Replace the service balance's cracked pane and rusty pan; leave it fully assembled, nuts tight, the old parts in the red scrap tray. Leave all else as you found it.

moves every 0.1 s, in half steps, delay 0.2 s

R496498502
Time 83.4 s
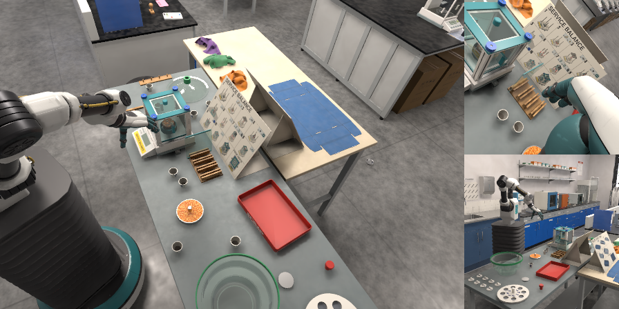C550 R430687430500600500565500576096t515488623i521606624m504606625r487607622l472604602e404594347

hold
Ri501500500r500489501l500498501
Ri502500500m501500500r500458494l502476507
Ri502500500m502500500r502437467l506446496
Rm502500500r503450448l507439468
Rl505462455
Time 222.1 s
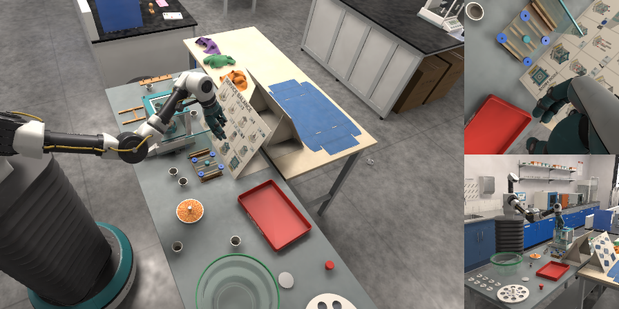C550 R504700446557561446483574565026t515526624i523567625m506567625r490540566l478539560e427683413

B516518488
B520523485
B524527483
B527531480
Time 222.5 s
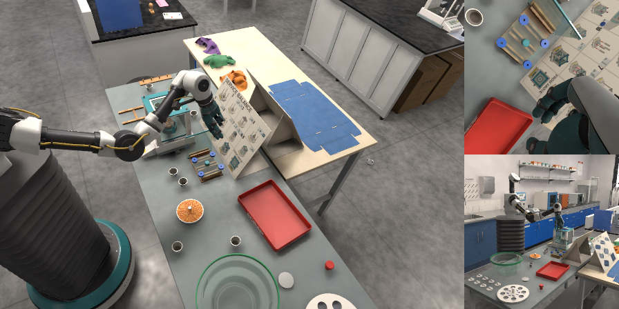C550 R501700447556561444485574566026t515526624i523567625m506567625r490540566l478539560e424683416

B531535477
B535539475
B538542473
B540544471
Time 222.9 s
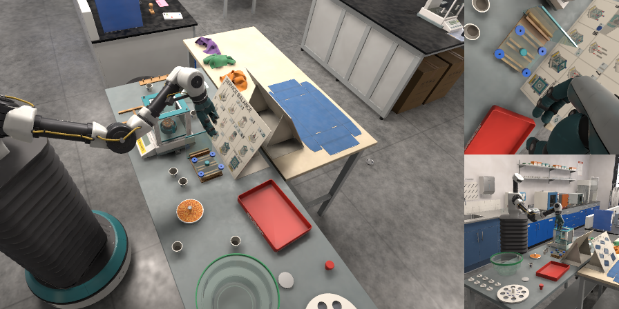C550 R494700451552561441489574567026t515526624i523567625m506567625r490540566l478539560e416683424

B543548468
B544549468
B547552466
B549554465
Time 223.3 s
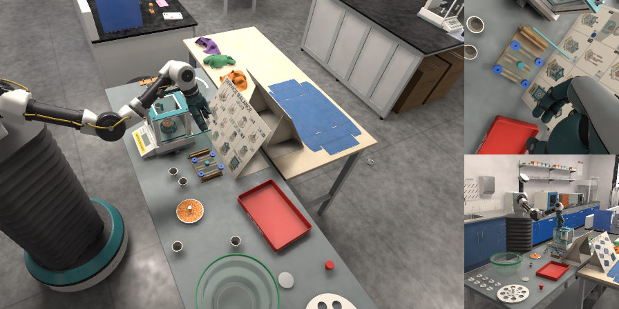C550 R485700458547561437495574567026t515526624i523567625m506567625r490540566l478539560e405683437

B549554464
B550555464
B552557463
B551556463
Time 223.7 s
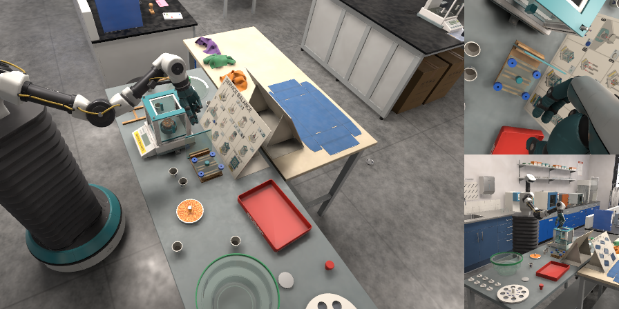C550 R474700466540561432502574568026t515526624i523567625m506567625r490540566l478539560e393683453

B551556463
B551556463
B550554464
B547552465
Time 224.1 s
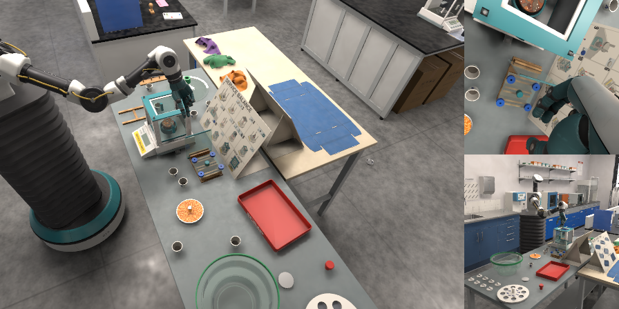C550 R465700476533561428509574567026t515526624i523567625m506567625r490540566l478539560e383683472

B546551466
B544549468
B541546470
B540545471
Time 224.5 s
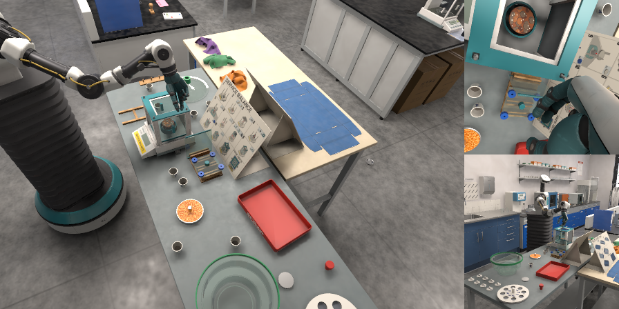C550 R457700486525561425516574566026t515526624i523567625m506567625r490540566l478539560e374683491

R496496500 B537541473
B533537476
B530534478
B527530480
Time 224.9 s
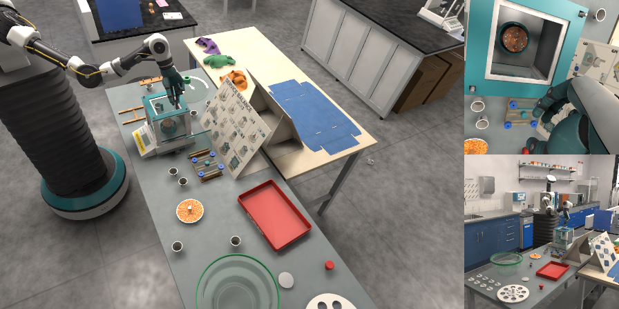C550 R451700495519561423521574564026t515526624i523567625m506567625r490540566l478539560e369683507

B522525484
B518521487
B514517489
B510512492
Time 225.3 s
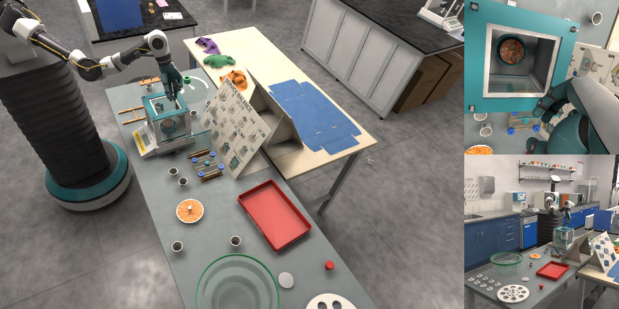C550 R448700501515561422525574563026t515526624i523567625m506567625r490540566l478539560e366683518

B507507495
hold
hold
hold
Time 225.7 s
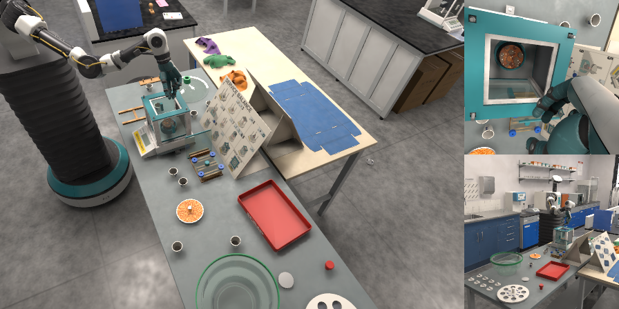C550 R446700503513561422526574562026t515526624i523567625m506567625r490540566l478539560e365683523

hold
hold
hold
hold
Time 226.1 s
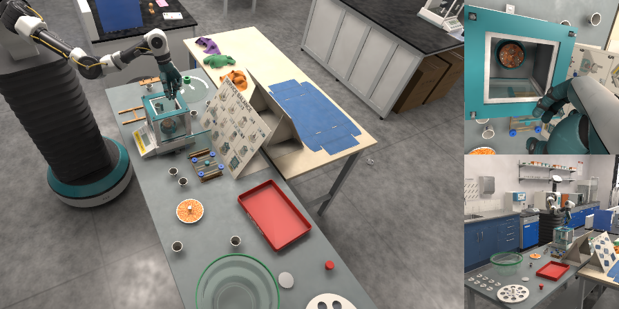C550 R447700502513561422526574562026t515526624i523567625m506567625r490540566l478539560e365683523

hold
hold
R492490498494478510500
R485484497488456520500
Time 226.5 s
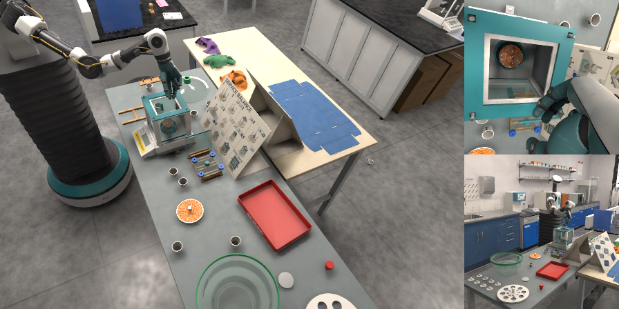C550 R447700503513561422526574562026t515526624i523567625m506567625r490540566l478539560e366683523

R482492496486442528500
R482508496486442528500
R483530498488450527500
R484542500490460524500
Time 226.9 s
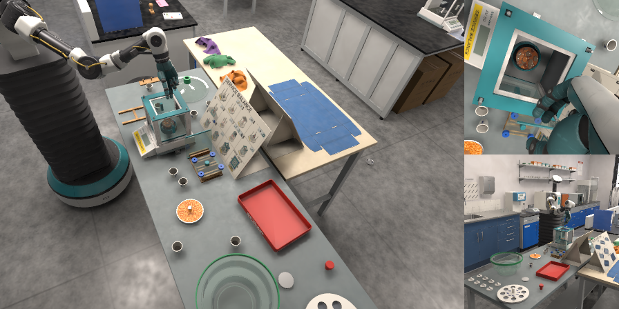C550 R445699502527558423498580560026t515526624i523567625m506567625r490540566l478539560e365683522

R488532502494478515500
R492512502497490506500
R496498502
hold
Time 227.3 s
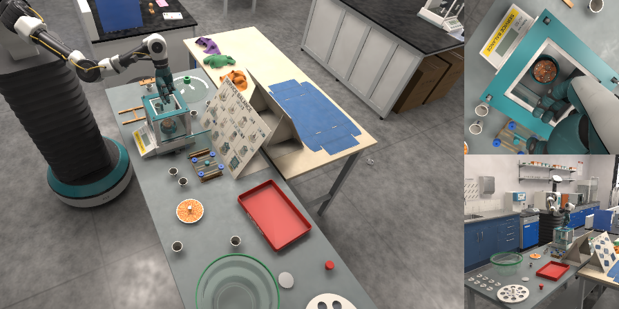C550 R444706502537558427474581552026t515526624i523567625m506567625r490540566l478539560e363686521

hold
hold
R497518499
R498540496502502499500
R497556495
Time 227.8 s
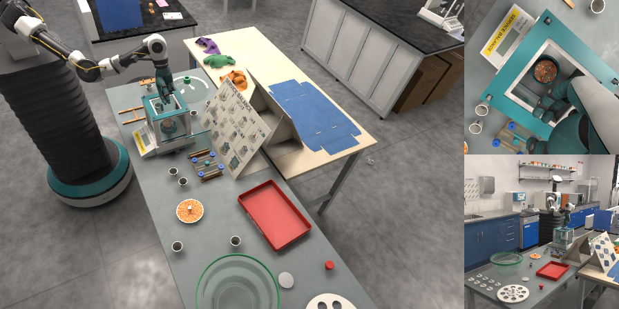C550 R444706502537558427474582551026t515526624i523567625m506567625r490540566l478539560e363686521

R499550494
R500540491
R502526487
R504514482
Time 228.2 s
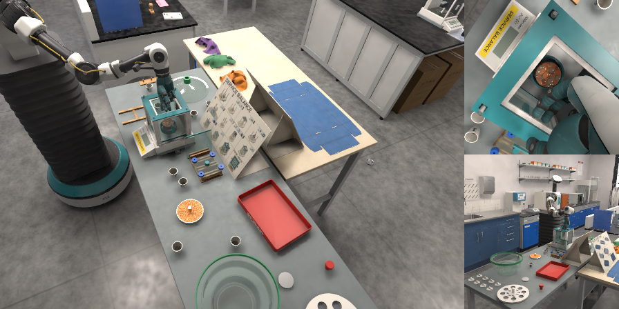C550 R444717501537558428474581552026t515526624i523567625m506567625r490540566l478539560e361689520

R505504481
R504496486
hold
hold
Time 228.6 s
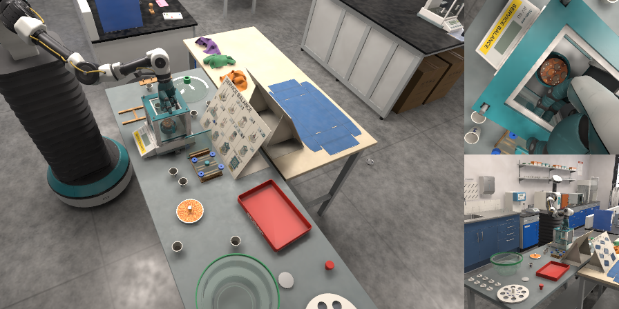C550 R446720497537558427474581552026t515526624i523567625m506567625r490540566l478539560e361689521

R496496502t500506500i500495500m500495500
hold
Rt500506500i500494500m500495500
Rt500501500i500499500m500499500
Rt501512496i499494498m500495498r500500499l500500499
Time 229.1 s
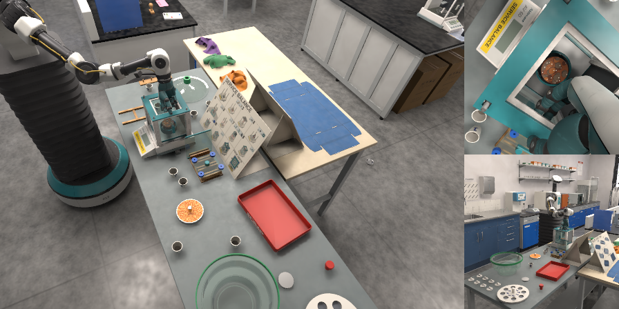C550 R446720497537558427474581552018t515530624i523563626m506564625r490540566l478539560e361689521

Rt503524491i498488496m499489495r500500497l501500497
Rt504530487i498484494m499486494
Rm499486494r500500497l501501497
Rt503526488r500500497l501501497
Rt503523490i498487495m500489494
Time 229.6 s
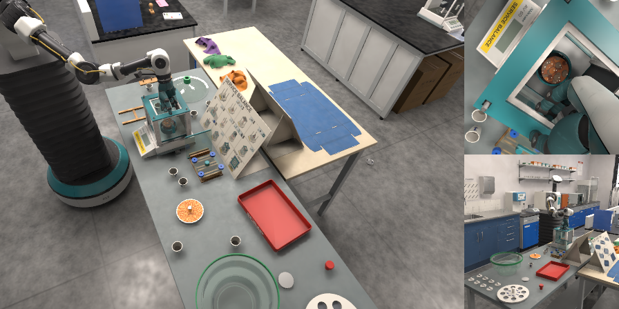C550 R446720497537558427474581552008t515536623i523559625m506560624r491540564l479539557e361689521

Rt502519492i498489496m500491495r499500497l500500498
Rt502515494i498491497m499493496r499500497l500500498
Rt501511497i499494498m499495498l500500498
R495492503t501510497r500501497l500501498
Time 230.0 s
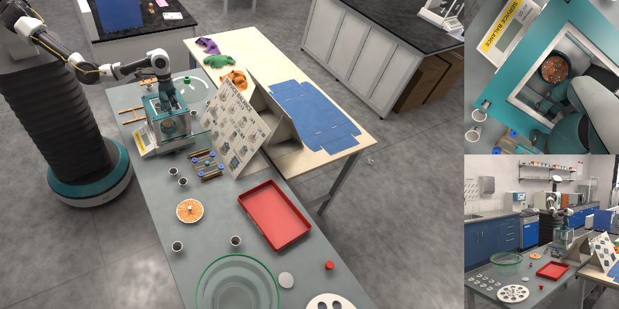C550 R446720497537558427474582552008t515537623i524559625m507560624r490540560l479540554e361689521

R496490500
R497488499t501510497m500495498l500501499
R497486499t501509497r500501499l500501499
R496484502t501510497m500494497r500502499
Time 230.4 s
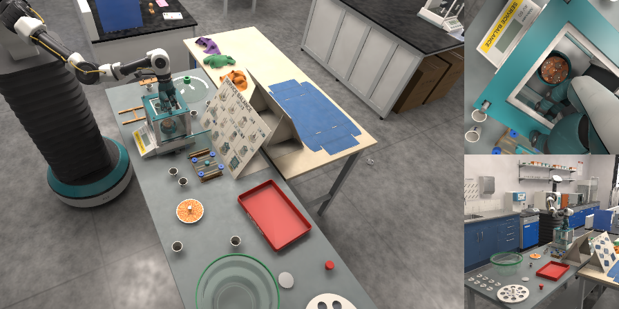C550 R446720497537558427474581552009t515536623i524560625m506560625r490541557l479541552e361689521

R495484503
R495484503t501511497i498493498
R494484501i498492498m499493497
R496484500
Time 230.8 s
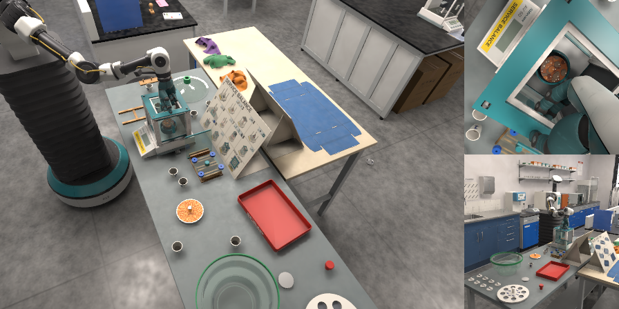C550 R446718497537558427474581552009t515536623i524560625m507561625r490543556l478542551e362688521

R496484500t502510497
R498484501t502509497i499493498
R496484502t502507498i499495498m500495498
R495484503t502506498
